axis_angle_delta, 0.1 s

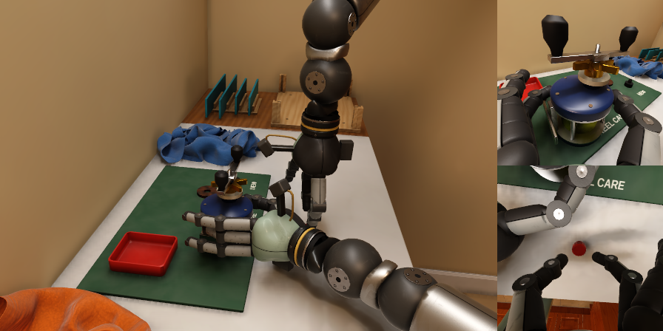R 449 -260 57, 1 1 -100, 18 -98 0, 35, tips 0 -27 145, 23 102 129, 0 25 147, -23 102 129. L 585 -214 69, 81 -58 -8, -58 -81 0, 80, tips 0 52 145, 23 -77 145, 0 -46 147, -23 -77 145. Base. Camera 486 369 447, 10 -89 -44, -99 -13 3

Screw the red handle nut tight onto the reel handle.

right position: 0.1 0.1 -1.5; gripper: 3.5; index: 0.0 0.0 0.0; middle: 0.0 0.0 0.0; ring: 0.0 -0.1 0.1
left position: 0.1 0.0 0.0; rotation: -0.90 0.40 0.19 0.2; gripper: 6.5; thumb: 0.0 -4.0 -0.7; index: 0.0 0.0 0.0; middle: 0.0 5.7 -2.1; ring: 0.0 0.0 0.0
base: 0.0 0.0 0.0
